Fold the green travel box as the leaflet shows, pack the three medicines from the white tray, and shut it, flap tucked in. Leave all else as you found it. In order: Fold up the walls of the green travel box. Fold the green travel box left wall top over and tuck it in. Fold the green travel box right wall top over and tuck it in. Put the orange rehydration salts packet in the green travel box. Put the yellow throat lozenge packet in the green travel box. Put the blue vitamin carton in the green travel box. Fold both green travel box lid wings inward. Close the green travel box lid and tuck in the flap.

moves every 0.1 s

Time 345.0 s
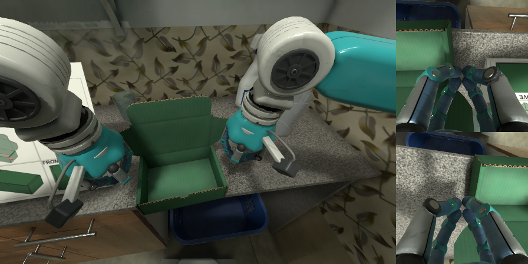C544 R522568299491599507414489549007t500490623i510500627m500510623r490500623e596518273 L463568287499600509443507418007t500510623i510500623m500490623r490500623e399531255 E500545

L519514507493497498500e516499514
L517514506494499498500
L510508503
L503501500499500500500
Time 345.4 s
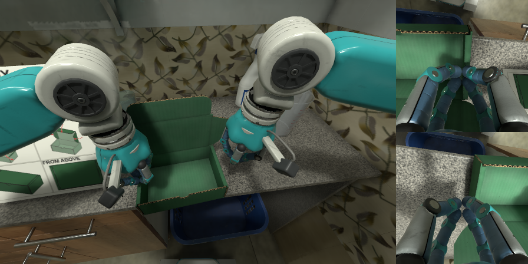C544 R522568299491599507414489549007t500490623i510500627m500510623r490500623e596518273 L470573290500600501446501416007t500510623i510500623m500490623r490500623e405531259 E500545

hold
hold
L500499500
hold
L501501499
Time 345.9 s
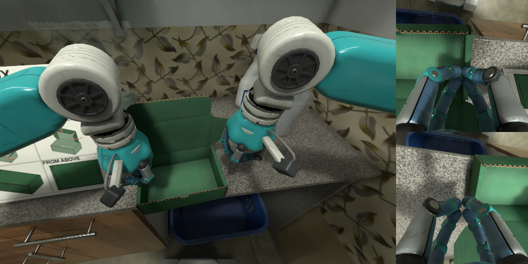C544 R522568299491599507414489549007t500490623i510500627m500510623r490500623e596518273 L470574290500600500446500416007t500510623i510500623m500490623r490500623e405531260 E500545

L502505499
L501507500
L500507500
L500506499
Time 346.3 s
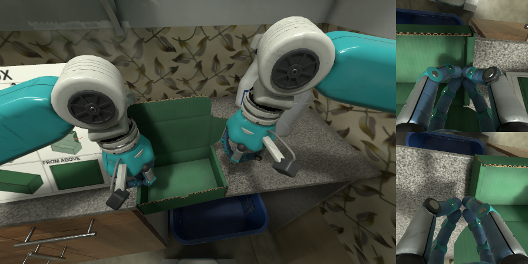C544 R522568299491599507414489549007t500490623i510500627m500510623r490500623e596518273 L471577290500600500446500416007t500510623i510500623m500490623r490500623e405531259 E500545

L500506499
L500507499
L500510500t500502500r499500501
L500511500t500503501r498500501
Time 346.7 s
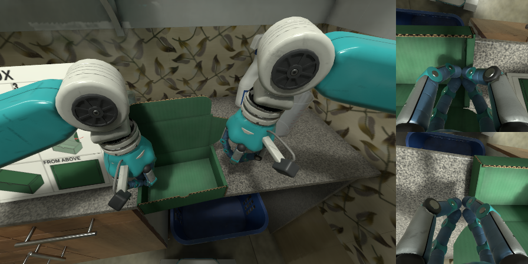C544 R522568299491599508414488549007t500490623i510500627m500510623r490500623e596518273 L471578290500600501446500416006t500509622i510500623m500490623r491500622e406532259 E500545

Lr497500502
Lt500504503r496500503
Lt500505504r495500504
hold
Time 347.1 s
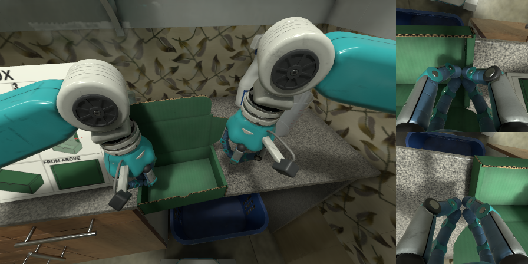C544 R522568299491599507414488549007t500490623i510500627m500510623r490500623e596518273 L471578291500600501446500416006t500509622i510500623m500490623r491500623e406532259 E500545

hold
L500503499
L500493499
L499484499t500501500r499500500
